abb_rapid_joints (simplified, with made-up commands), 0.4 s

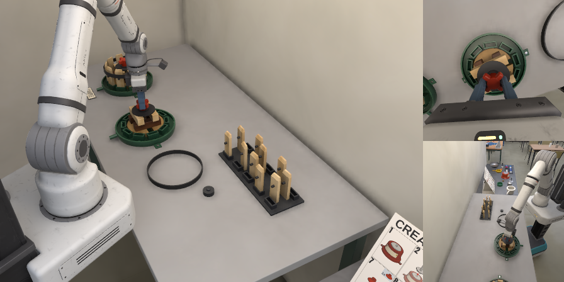R joints -28 38 106 0 37 -108, 523 245 115, -1 0 -100, -70 -72 0, 35. Torso joints 548. Base. Camera -313 -759 896, 62 51 -60, 62 -78 -2
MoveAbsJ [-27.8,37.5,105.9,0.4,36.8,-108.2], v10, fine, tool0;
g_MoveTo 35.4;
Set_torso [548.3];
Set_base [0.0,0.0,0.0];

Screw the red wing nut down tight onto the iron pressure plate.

MoveAbsJ [-27.8,37.6,105.9,0.5,36.8,-106.9], v10, fine, tool0;
g_MoveTo 50.4;
Set_base [0.2,0.0,0.0];
